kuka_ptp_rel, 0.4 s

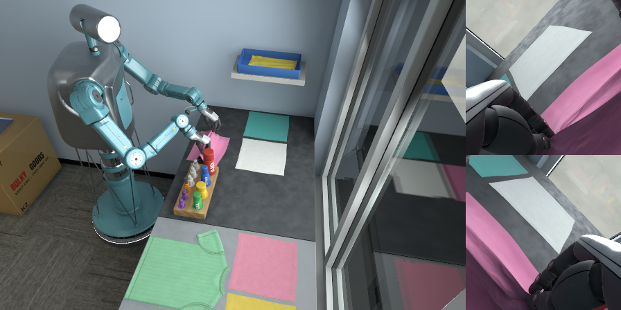R joints 29 14 -42 99 -5 -85 54, 505 -117 61, 0 0 -100, 98 -21 0, 0, tips 15 40 125, 21 53 126, 4 49 124. L joints 39 12 -43 84 17 -66 22, 554 62 61, 1 0 -100, -94 35 -1, 0, tips 8 -50 121, 17 -55 126, 4 -62 125. Torso joints 328. Base. Camera 529 -1372 1193, 7 73 -68, 100 -8 2

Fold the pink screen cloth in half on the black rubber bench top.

R: PTP_REL {A1 0.12, A2 0.56, A3 0.15, A4 3.22, A5 0.14, A6 -2.05, A7 -0.92}
L: PTP_REL {A1 -0.78, A2 1.05, A3 0.56, A4 4.71, A5 -0.34, A6 -3.01, A7 1.25}
